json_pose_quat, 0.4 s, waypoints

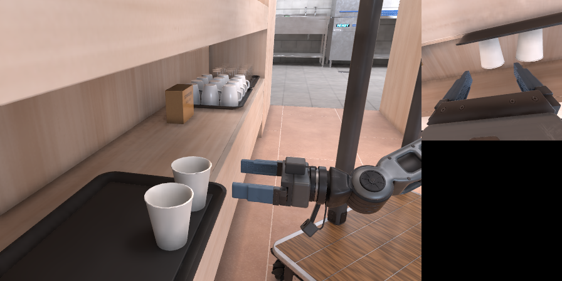R 623 -109 86, 70 -71 -1, 71 70 0, 94. Camera 959 324 370, -49 -80 -35, -85 52 -1
{"arm": {"position": [0.623, -0.109, 0.086], "rotation": [0.649, 0.275, 0.655, -0.271], "gripper": 0.094}}

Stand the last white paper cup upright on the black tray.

{"arm": {"position": [0.596, -0.081, 0.112], "rotation": [0.651, 0.275, 0.653, -0.272]}}
